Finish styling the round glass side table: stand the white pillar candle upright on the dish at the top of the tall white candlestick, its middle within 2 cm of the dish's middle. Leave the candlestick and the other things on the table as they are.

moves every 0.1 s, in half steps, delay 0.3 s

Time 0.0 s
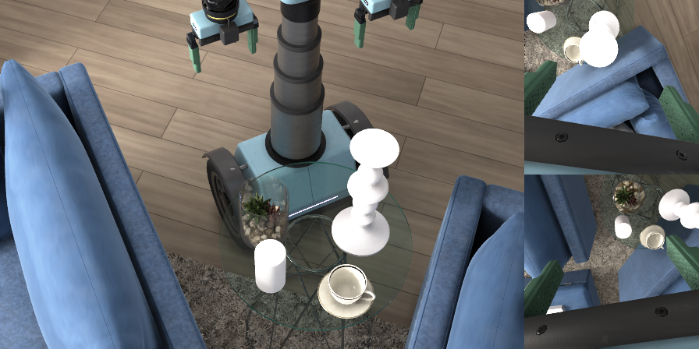C555 R477806533500600500591500542110e420756581 L559807549500600500591500541110e606765605

hold
R486520503
R463552507500498500500
R447578507500496500500
R441588507500496500500
R445592505500496500500
R449594504500494500500
R454596500
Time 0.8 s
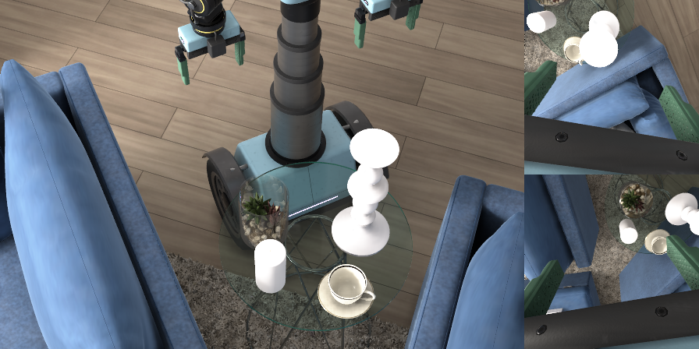C555 R467821534500600499590500543110e409768582 L558807548500600500591500541110e606765605

R458598498500496500500
R464598495500494500500
R471600489500494502500e492530499
R479602486502496502500
R488604481502496500500
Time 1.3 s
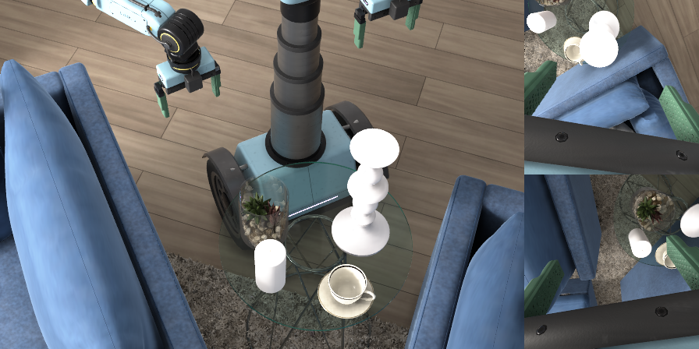C555 R455847534501600499588499548110e398790583 L558807548500600500591500541110e606765605

R496604474500496500500
R507602468498494500500
R519596466
R532592461500496502500
R542588456500496502500
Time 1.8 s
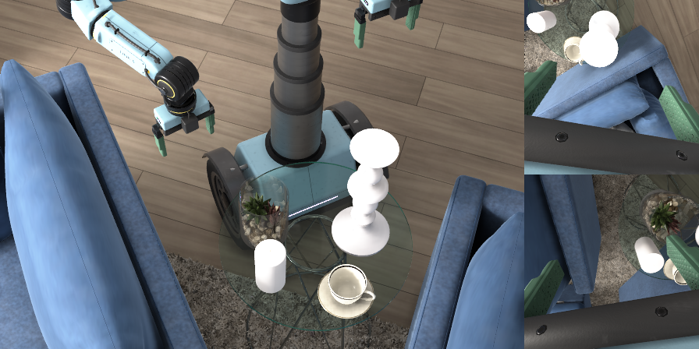C555 R453875527501600500586499552110e399809577 L558807548500600500591500541110e606765605

R552584454498494500500
R558578455498494500500
R562572453498494502500
R567568452
R569566452498496500500
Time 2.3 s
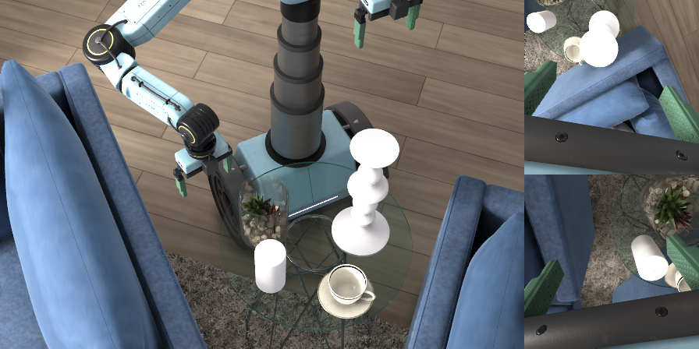C555 R463897517501600500584499555110e409840572 L559807548500600500591500541110e606765605

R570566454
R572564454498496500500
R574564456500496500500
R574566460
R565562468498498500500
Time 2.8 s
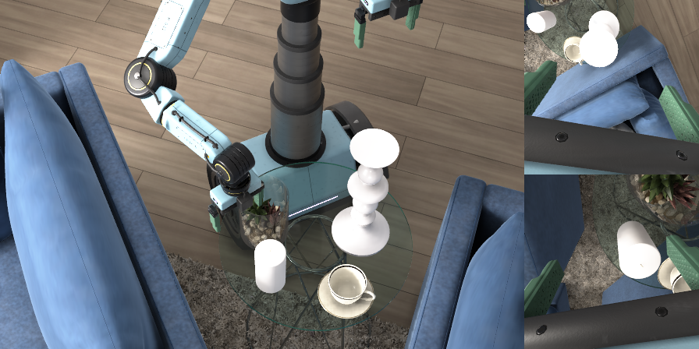C555 R483918504500600500581500558110e436858562 L558807549500600500591500541110e606765605

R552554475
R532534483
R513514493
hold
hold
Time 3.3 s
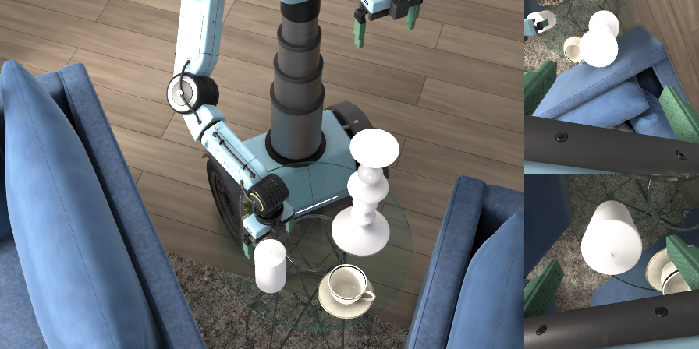C555 R499933497500600501580500560110e458862557 L559807548500600500591500541110e606765605

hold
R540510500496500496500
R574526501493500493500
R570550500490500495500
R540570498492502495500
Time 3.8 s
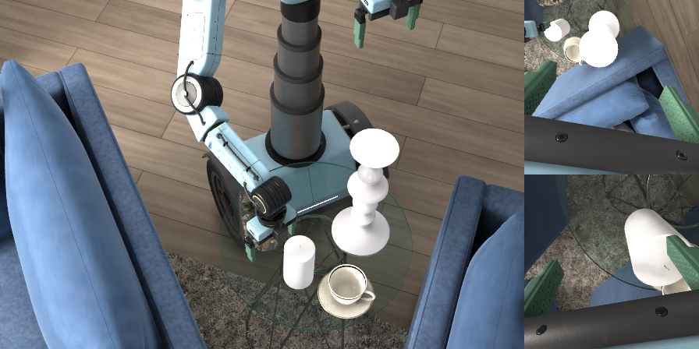C555 R502934497501600499580500560110e460863557 L558807549500600500591500541110e606765605

R518568498
R500504500500500500500
hold
hold
hold
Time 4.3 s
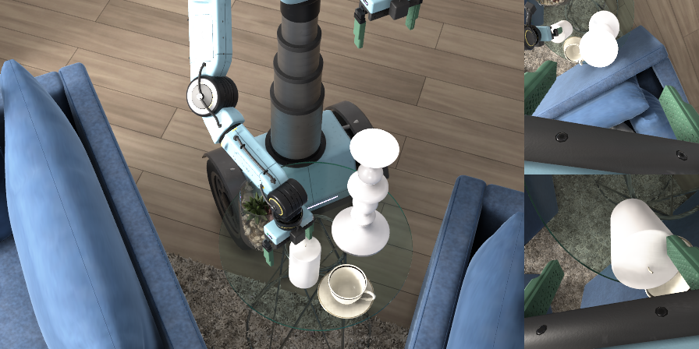C555 R510940497504600496580499560110e467864558 L558807549500600500591500541110e606765605

hold
R514484499498500500500
R530472501496502500500
R540484502
R542510502
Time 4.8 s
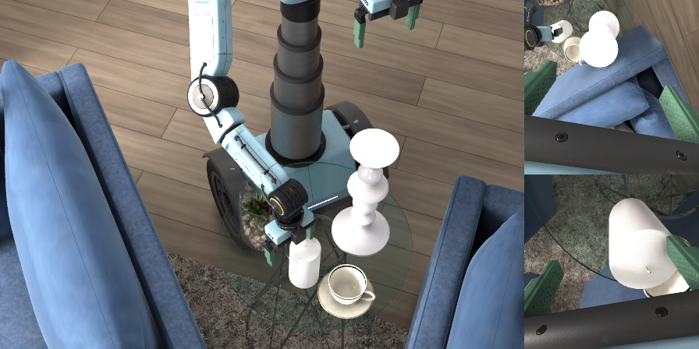C555 R512939497504600495580500560110e467864558 L559807548500600500591500541110e606765605

R530538503
R512558503
R502560502
R502550498500500500460
R502534496500500500460
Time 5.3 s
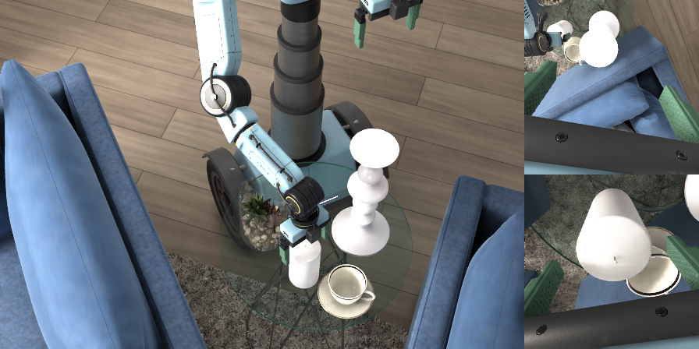C555 R520944498504600494581500559110e477864558 L559807548500600500591500541110e606765605

R502522498500500500460
R500510498498500500470
hold
hold
hold
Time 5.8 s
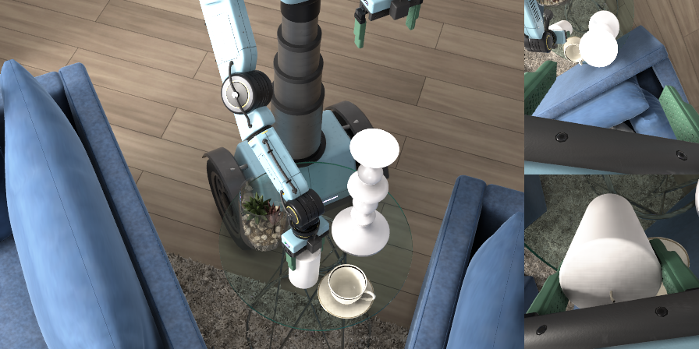C555 R521952498504600495581500559077e487861558 L559807549500600500591500541110e606765605

hold
hold
R498476500 L509500507
R498444500 L519498518
R500410500 L522494524
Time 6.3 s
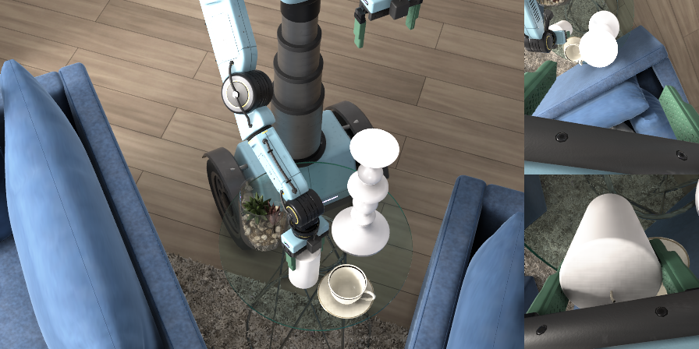C555 R521952498504600495581500559077e487861558 L559807549500600500591500541110e606765605

R504388502 L524494526
R504382500 L526496526
R506384501 L526498524
R506384503e470474477 L526496526
R508384505 L526496528
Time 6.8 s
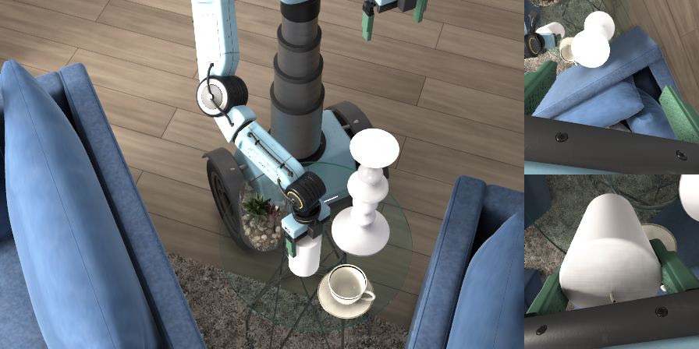C555 R521933498504600494581501559077e472864558 L564806554500600500591500541110e612765608

R508384505500500500500 L526496526
R511384507 L528496527
R515384507 L528496527e526494526
R515384511 L526496526
R517384514e501448468 L524496526
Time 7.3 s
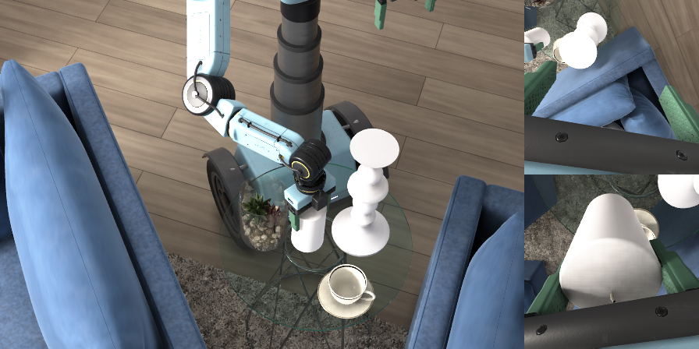C555 R523901500503600494580501559077e465857552 L571805561500600500591500541110e622764616

R521388514e493430461 L524496524
R523390516e496420459 L524496522
R526390522e501418464 L520498522
R532392527e507414468 L511498513
R538400529e514412473
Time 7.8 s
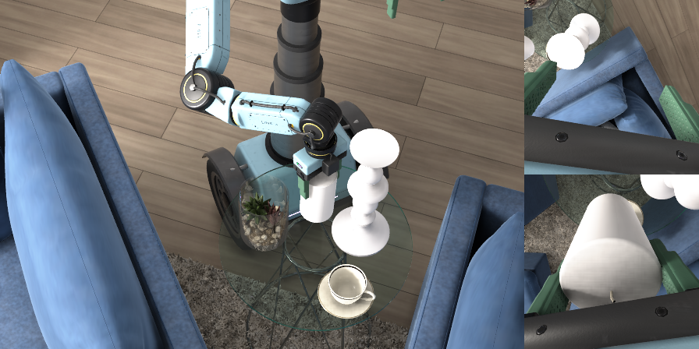C555 R528872504503600494580501559077e465842543 L578804568500600500591500541110e628764622

R538416529e518418480
R532436527e513434487
R519464516e511462493 L502500502
Re502486498
R500496500
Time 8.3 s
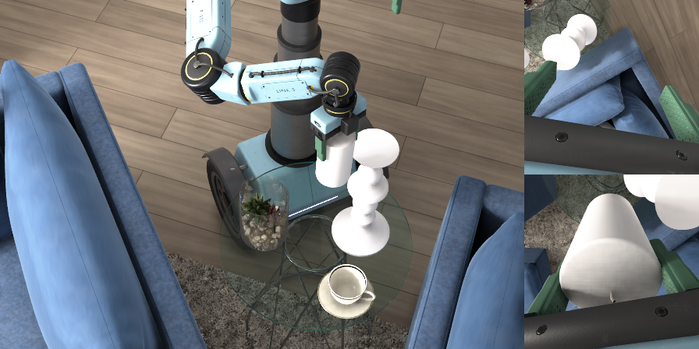C555 R536849511504600494580501559077e469821537 L579804569500600500591500541110e629764624

hold
R506494505
R528492523e518484498
R554492543e532468497
R571494557e542456498
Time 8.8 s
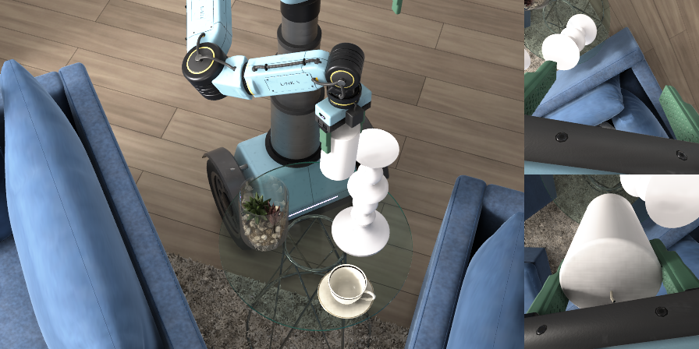C555 R538848512504600494580501559077e469820537 L580804570500600500591500541110e629764624

R573496559e552462501
R565508554e550484504
R558518547e550500506
R539528532e536510505
R519528516
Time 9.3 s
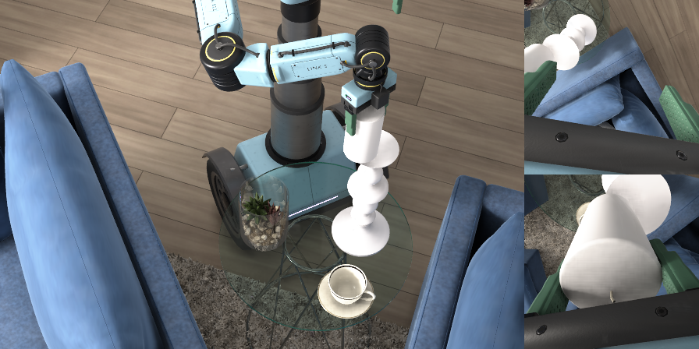C555 R555848526504600494580501559077e481812537 L580804570500600500591500541110e629764624

R505524507
R502516502
R500508502
hold
hold
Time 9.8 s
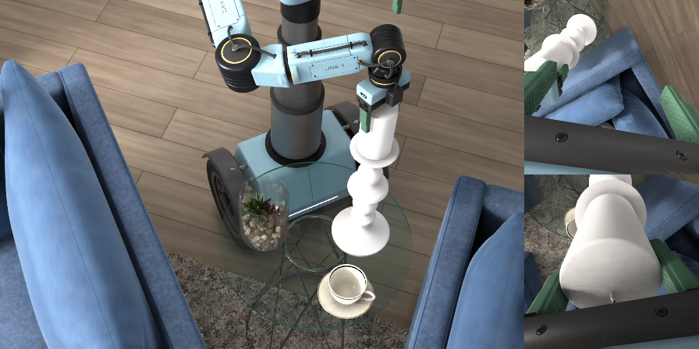C555 R560856530504600494580501559077e485816538 L580804570500600500591500541110e629764624

R500504500500500500516
hold
hold
hold
R500494500500500500517
R500464502
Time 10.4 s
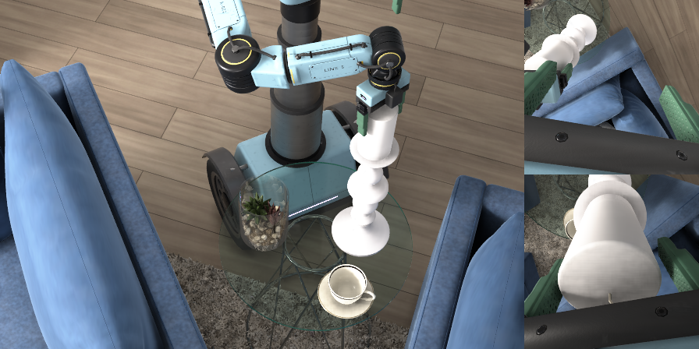C555 R560856531504600494580500559093e485816538 L580804570500600500591500541110e629764624

R498432504
R495410506e502426500
R495404506e496402504
R496408504e497410508
R497424506502500502500e501430512
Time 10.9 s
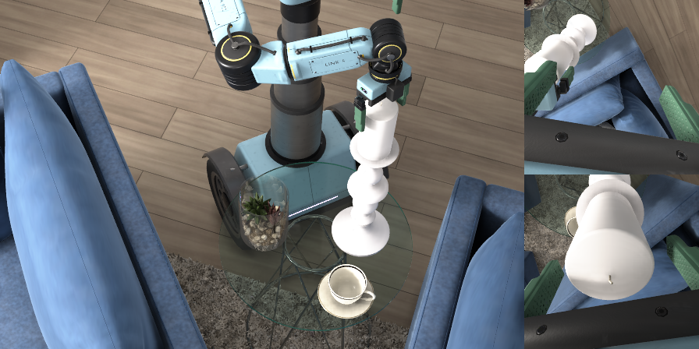C555 R560847531504600494580500560110e486808538 L580804570500600500591500541110e629764624

R500454502e503456508
R500486500
hold
hold
hold
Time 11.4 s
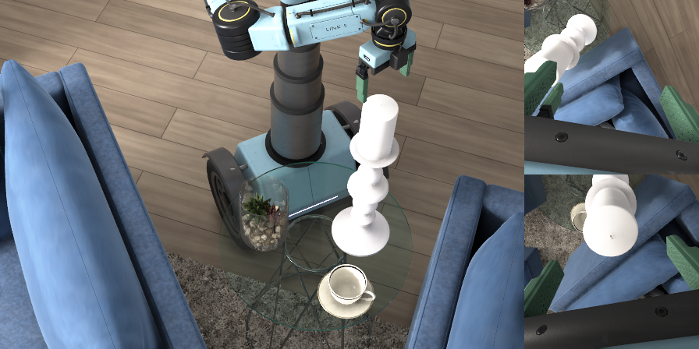C555 R559828532503600494580501560110e486792540 L580804570500600500591500541110e629764624

hold
hold
hold
hold
hold
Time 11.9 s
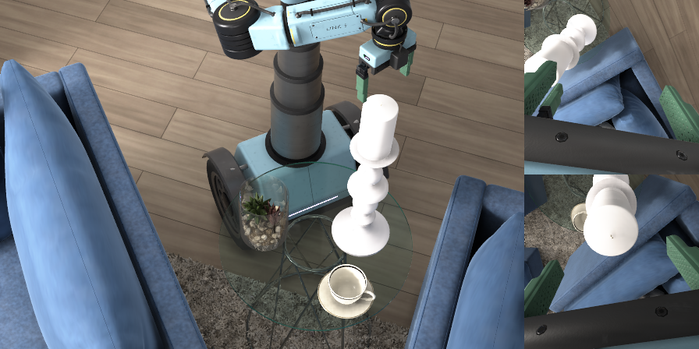C555 R559828532503600494580501560110e486792540 L580804570500600500591500541110e629764624

hold
hold
hold
hold
hold
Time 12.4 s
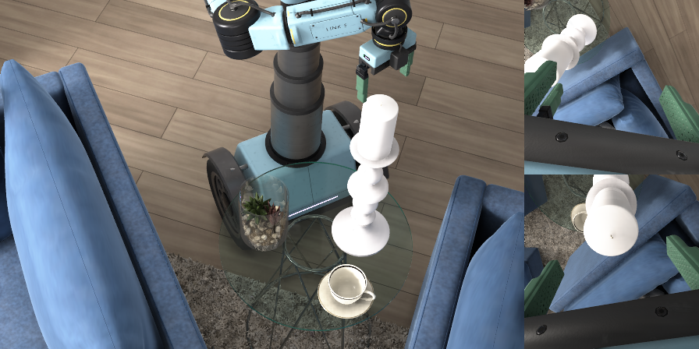C555 R559828532503600494580501560110e486792540 L580804570500600500591500541110e629764624

done
